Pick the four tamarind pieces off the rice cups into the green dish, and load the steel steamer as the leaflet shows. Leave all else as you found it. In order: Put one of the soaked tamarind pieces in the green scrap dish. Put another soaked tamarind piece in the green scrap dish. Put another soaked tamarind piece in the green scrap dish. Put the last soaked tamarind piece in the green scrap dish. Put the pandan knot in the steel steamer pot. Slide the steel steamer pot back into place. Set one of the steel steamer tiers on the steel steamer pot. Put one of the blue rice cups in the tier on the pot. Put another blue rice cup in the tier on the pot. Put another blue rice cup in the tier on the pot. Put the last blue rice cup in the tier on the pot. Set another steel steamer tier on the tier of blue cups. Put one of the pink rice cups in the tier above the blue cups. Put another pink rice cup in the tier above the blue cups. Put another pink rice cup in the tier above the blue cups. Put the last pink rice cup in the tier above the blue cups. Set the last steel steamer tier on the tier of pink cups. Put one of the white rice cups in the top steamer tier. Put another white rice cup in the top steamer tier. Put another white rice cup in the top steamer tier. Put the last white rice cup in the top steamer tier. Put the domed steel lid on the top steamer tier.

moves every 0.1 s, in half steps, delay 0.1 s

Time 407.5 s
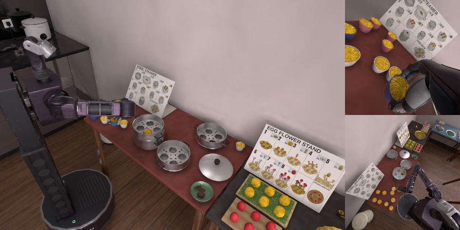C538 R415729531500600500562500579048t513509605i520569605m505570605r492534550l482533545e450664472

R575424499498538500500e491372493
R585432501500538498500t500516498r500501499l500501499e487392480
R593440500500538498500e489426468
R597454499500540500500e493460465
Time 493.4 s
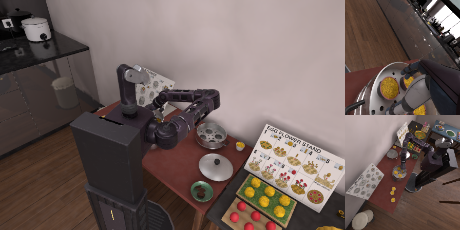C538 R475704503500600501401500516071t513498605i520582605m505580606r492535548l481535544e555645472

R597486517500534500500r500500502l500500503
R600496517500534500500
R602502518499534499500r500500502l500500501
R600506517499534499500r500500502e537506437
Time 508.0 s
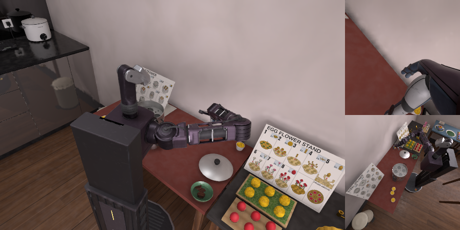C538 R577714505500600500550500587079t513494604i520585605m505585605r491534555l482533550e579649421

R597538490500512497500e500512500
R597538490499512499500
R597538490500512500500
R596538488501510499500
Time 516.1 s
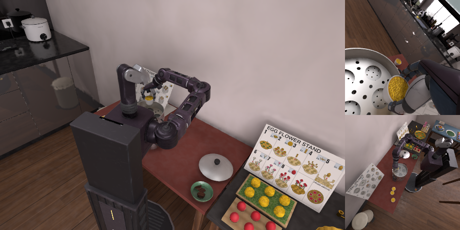C538 R473684529500600500403500526049t513507604i520568605m505568605r492536547l482535543e544639480

hold
hold
hold
R499500499
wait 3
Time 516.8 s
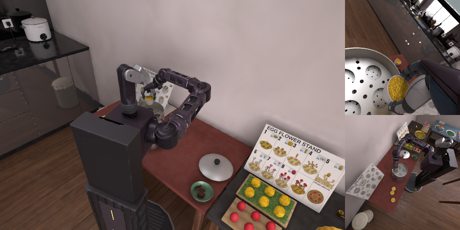C538 R474684529500600501403500526049t513507604i520568605m505568605r492536547l482535543e544640479

R496526502
R495552503
R493564502
R494560500
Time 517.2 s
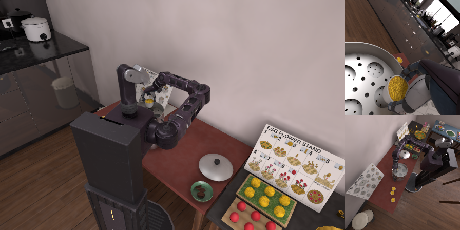C538 R473691530500600501403500526049t513507604i520568605m505568605r492536547l482535543e544643480

R496552499e499524504
R499540499e496514504
R499526499
R499516499
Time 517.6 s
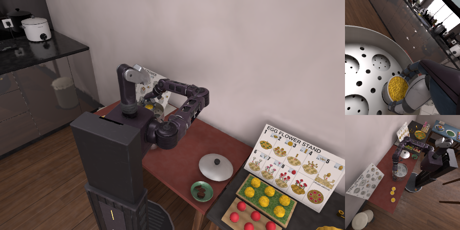C538 R473702530500600500403500526049t513507604i520568605m505568605r492536547l482535543e544648481

hold
hold
hold
R496500499t501508500i499496500m500497500
R497494497t500501500i500500501m500499500
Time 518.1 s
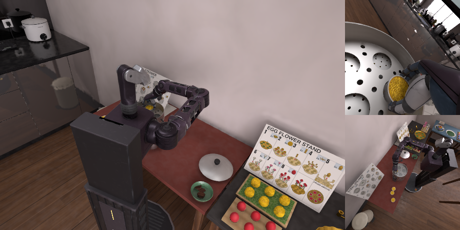C538 R473702530500600501403500526049t512507604i520568605m505568605r492536547l482535543e544649481

R497480497t500498500i500502500m500502500
R499460499t500496500i500504500m500504500
R497438500t500490500i500511499m500512500r500500501l500500501
R496424499t500486499i500517499m500515500r500497503l500499504
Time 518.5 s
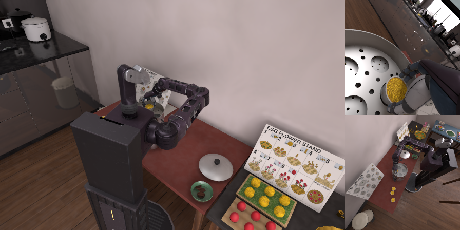C538 R473698530500600501403500526054t512504604i520571606m505570605r492536547l482535543e544647481

R497432497t500492500i500511500r500499505
R497448497t500498500m501505500r500499503l500499502e494466498
R497470500r500500502l501498503e496478499
Ri500499500r500500502l501499503
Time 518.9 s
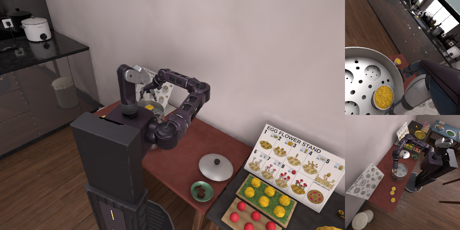C538 R473684530500600501403500526080t512493604i520585605m505584605r492534551l482533546e543640480

hold
R499500499r500500502
Rl500500501
Rr500500502 B498505500
B494514500
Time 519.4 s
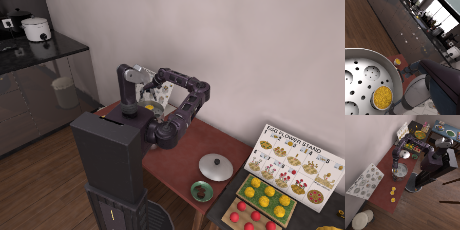C538 R473684530500600501403500526078t513494605i520585605m505584605r492534554l482533549e543639480

B489525500
B484535500
B480544500
B477550500
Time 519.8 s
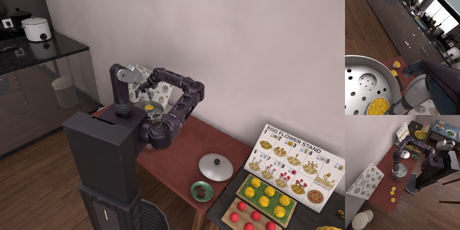C538 R463684530500600501403500526078t513494605i520585605m505584605r492534555l482532550e532639480

B476555500
B474559500
B472562500
B472562500
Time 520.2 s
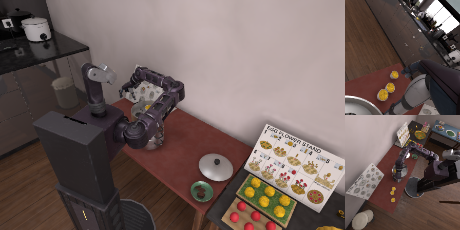C538 R438684529500600501403500526078t513494605i520585605m505584605r492534555l482532550e507639479

B474560500
B475556500
B477551500
B480545500
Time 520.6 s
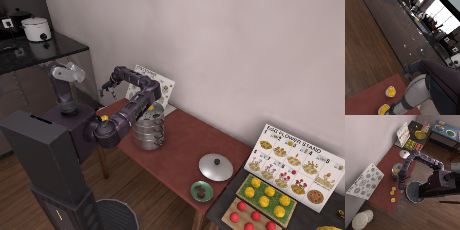C538 R409684529501600501403500526078t513494605i520585605m505584605r492534555l482532550e479639479

B483537499
B488527500
B492517500
B497507500
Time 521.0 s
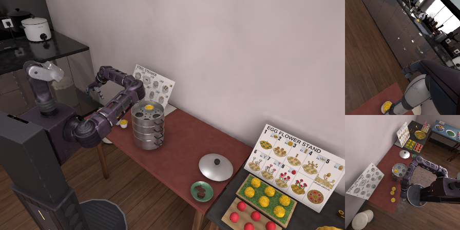C538 R391684529501600501403501526078t513494605i520585605m505584605r492534555l482532550e462639478

hold
hold
hold
hold
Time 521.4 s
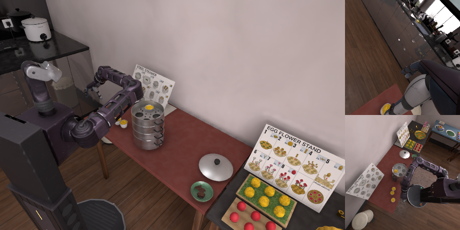C538 R390684529500600501403500526078t513494605i520585605m505584605r492534555l482532550e460639478

hold
hold
hold
R503506503500508500500
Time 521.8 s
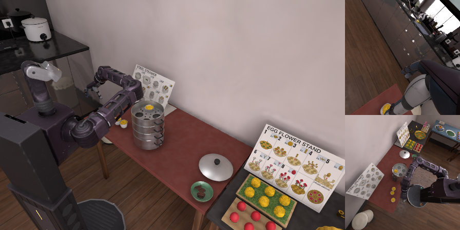C538 R390684529500600501403500526078t513494605i520585605m505584605r492534555l482532550e460639478

R509514505500516500500
R515524508500524500500
R519532509500530500500
R522534511500534500500
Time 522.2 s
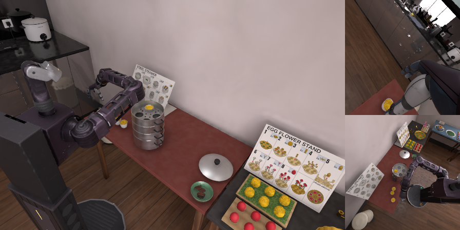C538 R392687530500600500408500539078t513494605i520585605m506584605r492534555l482532550e461640477

R522536511500536500500
R523538513503538500500e509486490
R523538513503538500500e504482493
R523538513500536500500e498484496
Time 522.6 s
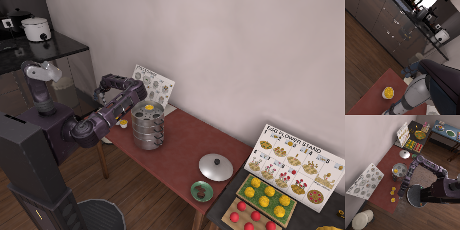C538 R398695533500600501421500562078t513494605i520585605m506584605r492534555l482532550e464638475

R523538513500536500500
R523536513500538500500
R525536514500538500500
R525536514501538499500
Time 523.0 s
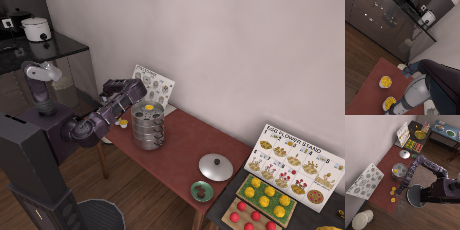C538 R403704536500600500441500581078t513494605i520585605m506584605r492534555l482532550e463636475

R525538514501538499500
R525536514500538500500
R526538515500538500500
R525536514501538499500
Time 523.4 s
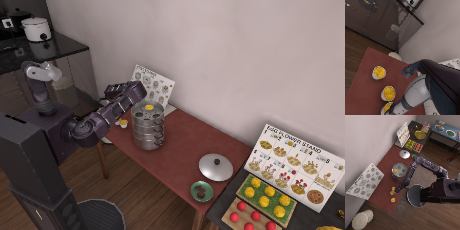C538 R409711539500600500465500594078t513494605i520585605m506584605r492534555l482532550e463639476

R525536514501538499500
R525536514500538500500e495528509
R525536514501536501500e491526510
R523538513501536499500e493530507
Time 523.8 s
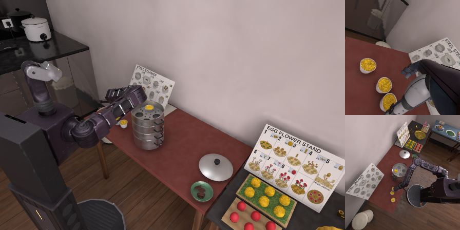C538 R415719543500600500492500600078t513494605i520585605m506584605r492534555l482532550e463646478

R525538511501538499500e493538507
R526536513500538500500e488536511
R523536513500536500500e484530512
R522538511500536500500
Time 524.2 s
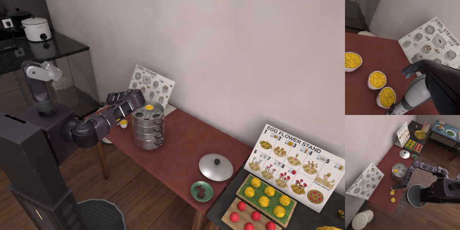C538 R421728546500600500519500598078t513494605i520585605m506584605r492534555l482532550e461653480

R518536510501534499500
R513530509501528499500
R509524505501522499500
hold
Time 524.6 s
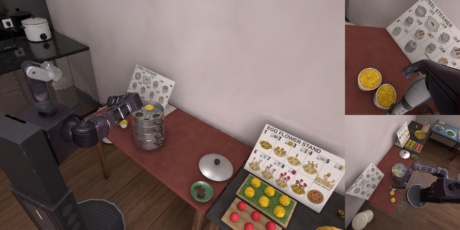C538 R424734548500600500539499592078t513494605i520585605m506584605r492534555l482532550e457660482

R499504499500504500500
hold
hold
R497526497t500505500i500495500m500495500e501530496
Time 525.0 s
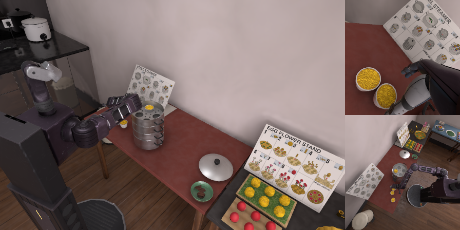C538 R425736548500600501544499590078t513494605i520585605m506584605r492534555l482532550e456661482

R497552497e497552495
R499558499i500496500e490550496
R499548499t500503500i500497500m500497500e487534499
R499536499t500504501
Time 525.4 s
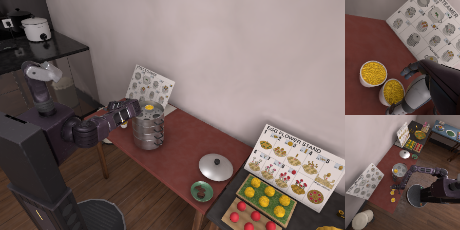C538 R425746548500600500544500590068t513499605i520579605m505580605r492534555l482532550e455669482

R499524499t500502500
R499510499t500504500i500498500m500498500
Rt500499499i500500499m500499500
Rt500503500i500497500m500497500
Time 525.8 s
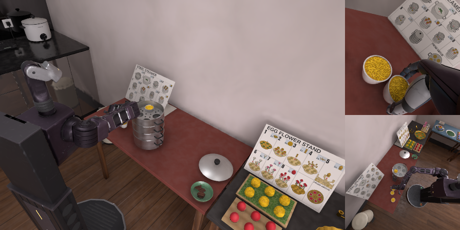C538 R425750548500600500544499590063t513502605i520577605m505578605r492534555l482532550e453673481

Rt500498500i500501500m500501500
Rt500504500i500494501m500495500
Ri500495500m500495500
Rt500503500
Rt500504500i500496500m500495500
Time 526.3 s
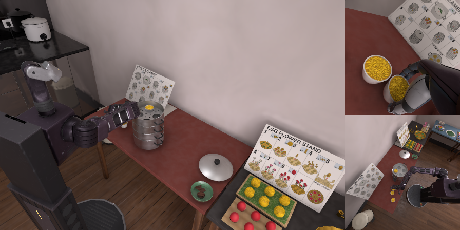C538 R425750548500600501544499590054t513505605i520571605m505572605r492534555l482532550e454673481

Ri500495500m500495500
Rt500500499m500495500
Rt500503500i500499500m500499500
Rt500511500i500498500m500497499r500500498l500501499
Rt501517499i499495499m500495498l501500498
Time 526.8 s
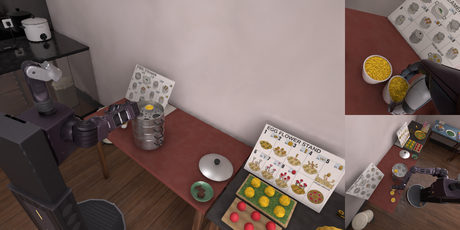C538 R425750548500600501544499590051t513505604i520568605m505568606r492534555l482532550e454673481

Rm500494498r500500497l501500498
R499496499t501516498i499491499m500491498l501500498
R499476499500498500500r500500498l500500498
R497452497500494500500r500500498l500500498
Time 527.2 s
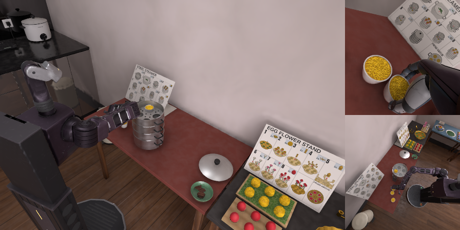C538 R425750548500600501544499590049t513508605i520569605m505569605r492534553l483533548e454673481

R495434493500482500500r499500498l500500498
R495420488500472500500e536438489
R495412482500464500500r500500498l500500498e544430480
R494408476500462500500
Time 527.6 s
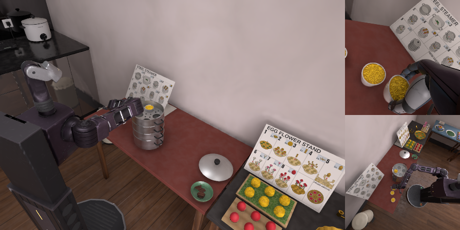C538 R425740547500600501536499593048t513508604i520568605m505569605r492534550l483533546e459664480

R495408472499460499500
R498408466499460499500r500501499l500501499e538426466
R502410464500460500500e540428458
R505414461500460500500e535430454
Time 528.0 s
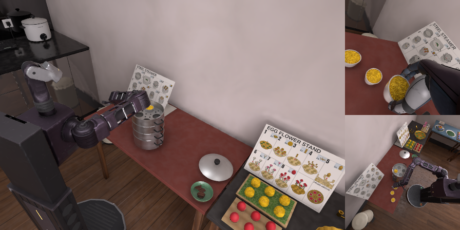C538 R424721542501600501509499600048t513508604i520568605m505569605r492534549l482533544e468649474

R510414458497460500500e536436447
R516414455497460500500r499501499l500501499e535442443
R521418455500460500500e536450435
R527422454500460500500e535462433
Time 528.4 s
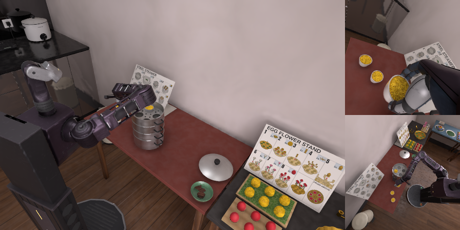C538 R427701533501600501477500597048t513508604i520568605m505569605r492535548l482534543e476636463

R535428451497460500500
R542434449497462500500
R551442449500460500500
R559450448500460500500
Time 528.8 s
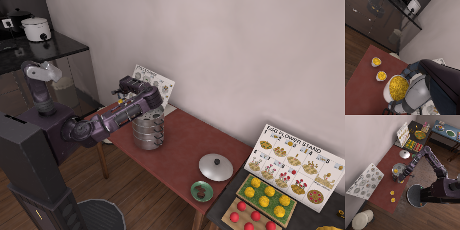C538 R435686522501600501451500587048t513508604i520568605m505569605r491535547l482535543e484631449

R569462449497460500500
R573474450497460500500
R578488454499460501500
R581498457500460500500e515524462
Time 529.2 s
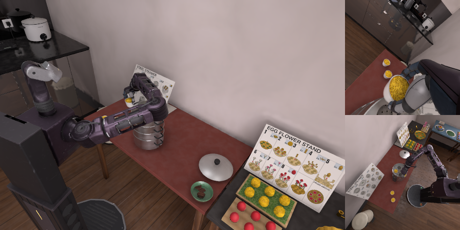C538 R449678512501600501428500569048t513508604i520568605m505569605r491535547l482535543e491637436

R580510461499462499500
R574518467499464499500
R560526478499470499500
R542528486499478499500
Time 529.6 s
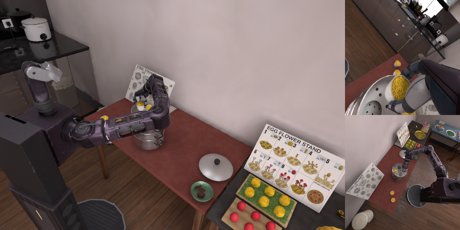C538 R464679505500600501413500550047t513508604i520567605m505568605r491535547l482535543e493642430

R521518492499488499500
hold
hold
Rt499515499i500494500r500501499
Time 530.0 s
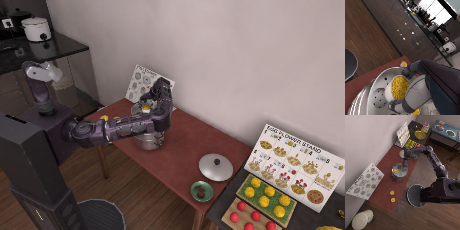C538 R471684502500600501407500537047t513508604i520567605m505568605r491535547l482535543e494644430

R497504500
R497526500
R494550500
R494564500e503522500
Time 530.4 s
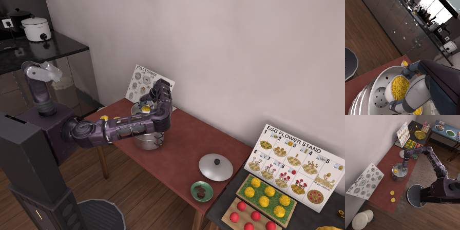C538 R471686502501600501407500538047t512508605i520567606m505568605r491536547l482535542e494645430

R496566499t502515498i499494499e502518504
R499556499
R499542499
R497526500
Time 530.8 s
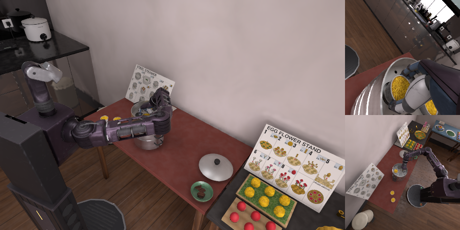C538 R471700502500600501407500538047t513509604i520567605m506568605r491536547l482535542e494649430

R496516499
hold
hold
hold
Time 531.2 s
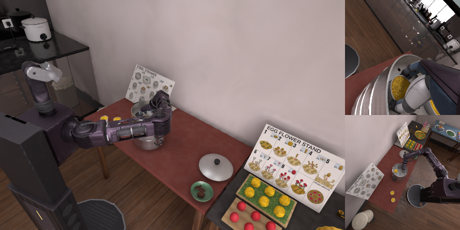C538 R471703502501600501407500538047t513509604i520567605m506568605r491536547l482535542e494651431

R499496499t500508500i500497500m500496500
R499488499t500499500i500499500m500499500
R497470500t500498500i500502500m500502500
R494450500t500496500i500504500m500504500
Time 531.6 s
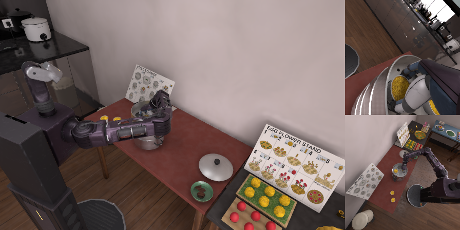C538 R471702502501600501407500538049t513507604i520568605m506569605r491536547l482535542e494651430

R483434501500506500500t500491500i500512500m500511500r500500501l500500501
R469424505500516500500t500485499i499514500m500517499r500498505l500499502
R443438513500526500500t500490500m500512500r500499504l500498505e497466497
R418458524500534500500t500496500i500506500m500505500r500498504l500499503e495466506
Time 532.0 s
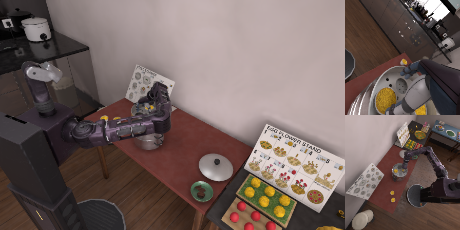C538 R468690503501600501409500542069t513498605i520579606m506580605r491535548l482535543e494647429

R407480533500538500500r500499504e490470523
R406498543499538501500r500499504l501500501e487474536
R411514549501538501500t500501500r500501503e481476552
R415526553501538501500r500500502l500500501e474476563
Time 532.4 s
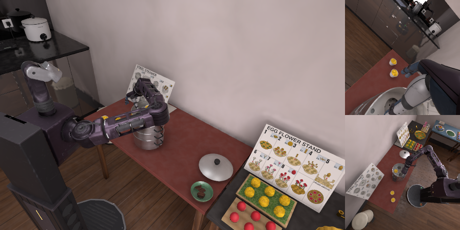C538 R448685511501600500426501567079t513494604i520585606m506585605r491533554l482533547e492640434

R421538556501538501500r500500501l500500501e469478569
R428546557501538501500l500500501e461478575
R433554561501538501500l500500501
R440558562503538500500l500500501
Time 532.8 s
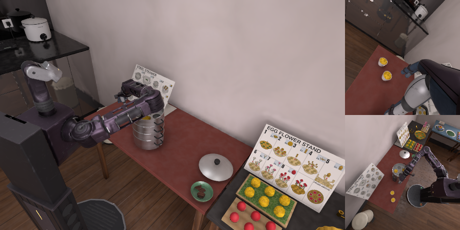C538 R432693522500600500447500585078t513494604i520585606m506585605r492534556l482533548e485635449

R446564561501538499500l500500501
R452568564501538499500
R457574564503538500500l501500501
R463574560503538500500
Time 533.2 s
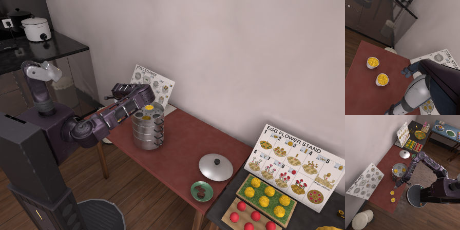C538 R421707535500600500472500596078t513494604i520585606m506585605r492534556l482533549e474638466

R465578560501540499500
R470580561501540499500
R477578557501536499500e434564548
R480576549503534500500
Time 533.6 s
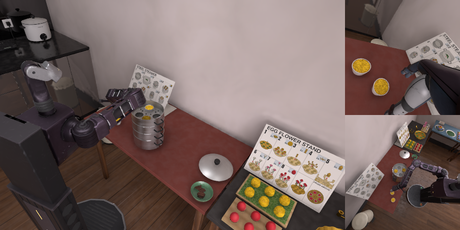C538 R415723548500600500499500600078t513494604i520585606m506585605r492534556l482533550e461651479

R487568539501530499500
R492556527501524499500
R497532513501514499500
R500512503
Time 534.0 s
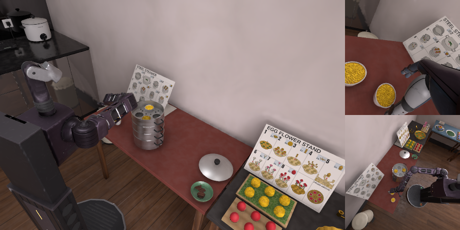C538 R412735556500600500518500598078t513494604i520585606m506585605r492534556l482533550e450663485

hold
hold
hold
hold
R499526499t500505500i500496500m500495500
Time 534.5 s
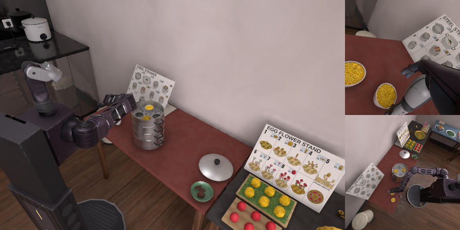C538 R412736556500600500519500598078t513494604i520585606m506585605r492534556l482533550e449664486

R499552499
R499558499t500505500m500495500e480536501
R496550499t500503500i500497500m500496500
R497536497t500503500i499500500m500499500
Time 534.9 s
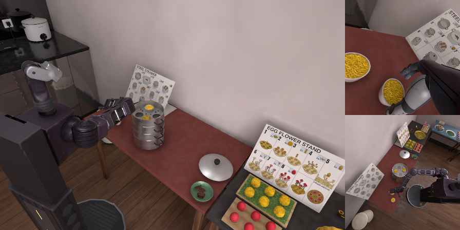C538 R412746556500600500519500598068t513500605i520581606m506580605r492534556l482533550e446670485

R499524499t500508501i500497500m500496500r500500499l500500499
R499510499t500502500i500501500m500499500r500500499l500500501
Rt500507500i500497500m500496500l500500499
R499498499t500496500i500499500m500501500r500500501l500500501
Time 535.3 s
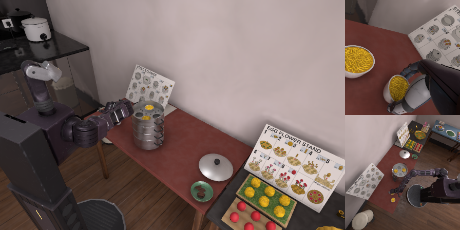C538 R412750556500600500519500598061t513504605i520579606m505577605r492534555l482533550e444674485

Rt500496500
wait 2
Rt500503500i500497500m500495500
hold
Rm500495500
